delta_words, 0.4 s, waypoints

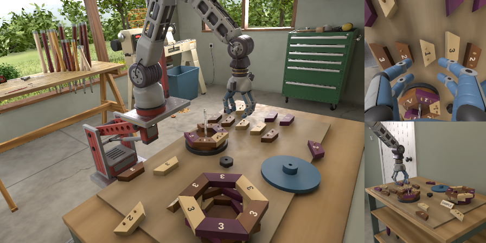R 198 382 851, -1 100 0, 69 0 -72, 52, tips 18 -34 147, 18 34 147, -18 33 146, -18 -34 146. Base. Camera 472, -4 43 90, 100 8 0

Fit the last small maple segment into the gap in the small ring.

R right 23 down 29 away 8 tipaway 1 ccw 9 close 1t500501500i500500500m500500500r500500500 B500500500
